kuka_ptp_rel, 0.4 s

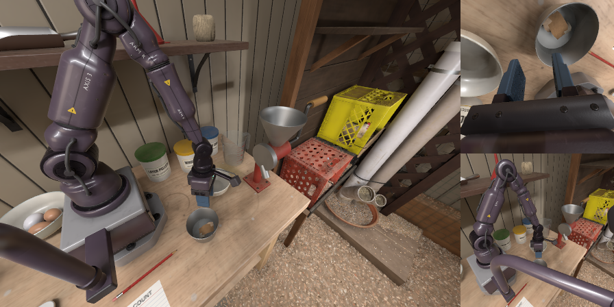R joints 6 30 -16 135 -5 21 30, 238 -123 106, -13 -14 -98, -70 -69 19, 40. Camera 122 -412 537, 47 62 -63, 80 -60 0

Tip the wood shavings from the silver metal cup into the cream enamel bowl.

PTP_REL {A1 0.85, A2 2.54, A3 0.55, A4 -0.19, A5 0.34, A6 -2.40, A7 -0.28}
